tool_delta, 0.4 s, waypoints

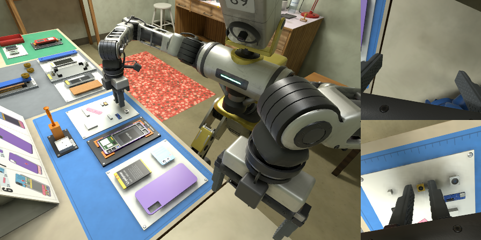R -216 499 659, 0 100 0, 64 0 -77, 22. L 126 346 171, 0 100 0, 73 0 -68, 110. Base. Camera 523, 3 66 75, 100 -4 0

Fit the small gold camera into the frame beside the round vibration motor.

R500500502500500500487 L500500500 B500500500
